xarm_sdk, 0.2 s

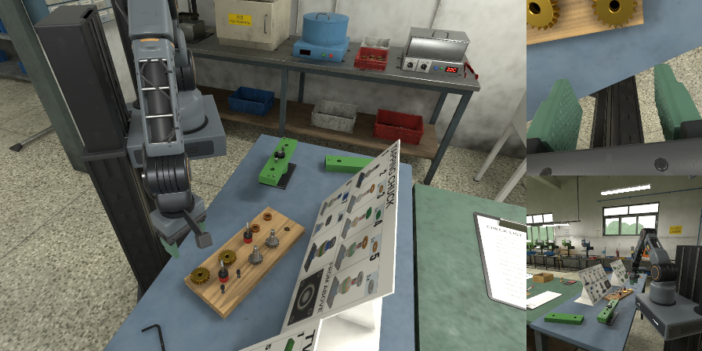R 31 -442 117, 0 0 -100, -82 -58 -1, 62. Base. Camera 80 -898 645, 21 75 -63, 97 -26 1
arm.set_servo_cartesian([30.7, -442.0, 116.9, -179.6, 0.0, -54.7])
arm.set_gripper_position(559)
base.move(0.0, 0.0, 0.0)

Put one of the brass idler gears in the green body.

arm.set_servo_cartesian([40.6, -462.6, 99.8, -179.9, 0.5, -54.2])
